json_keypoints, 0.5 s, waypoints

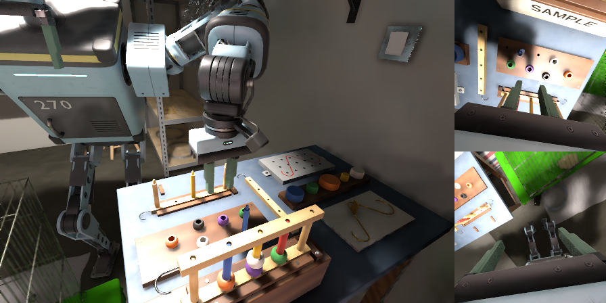R 362 47 1080, 0 0 -100, 0 -100 0, 110. L 509 407 874, 0 0 -100, 28 -96 0, 34. Base. Camera 867 341 1153, -85 19 -48, 18 98 5
{"right": {"points": [362.2, 47.3, 1200.3, 362.3, 112.3, 1080.3, 362.4, -17.7, 1080.3]}, "left": {"points": [509.8, 407.1, 994.0, 516.8, 381.2, 874.0, 501.9, 432.8, 873.9]}, "base": [0.0, 0.0, 0.000]}

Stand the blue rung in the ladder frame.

{"right": {"points": [362.3, 47.3, 1200.2, 362.4, 112.3, 1080.2, 362.5, -17.7, 1080.2]}, "left": {"points": [554.3, 454.3, 993.9, 561.7, 428.7, 873.9, 546.8, 480.2, 874.0]}, "base": [0.0, -0.3, 0.000]}
